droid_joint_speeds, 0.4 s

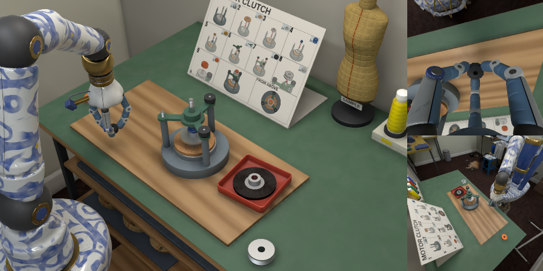R joints -10 10 18 119 -4 50 -18, 392 163 885, 1 1 -100, 68 74 1, 23, tips 0 -19 146, 17 10 146, -18 10 146. Torso joints 426. Base. Camera -227 -881 1872, 50 56 -66, 71 -70 -5

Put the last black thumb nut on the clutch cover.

[0.26, -0.24, 0.09, -0.44, 0.10, 0.68, -2.08, 0.94, 0.000, 0.000, 0.000, 0.000, 0.000, 0.000, 0.000, 0.000, 0.000, 0.000, 0.000, 0.000, 0.000]
